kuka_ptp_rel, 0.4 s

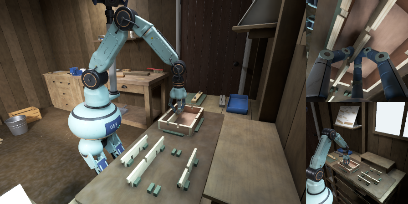R joints -15 27 106 -1 41 18, 450 124 72, -1 1 -100, 100 -5 -1, 2, tips 0 -14 145, 6 4 144, -4 4 145. Torso joints 287. Base. Camera 709 -653 451, -44 82 -36, 89 46 -5

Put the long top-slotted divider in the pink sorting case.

PTP_REL {A1 0.04, A2 1.19, A3 0.33, A4 -0.03, A5 -1.53, A6 0.00}
GRIP(32.1)
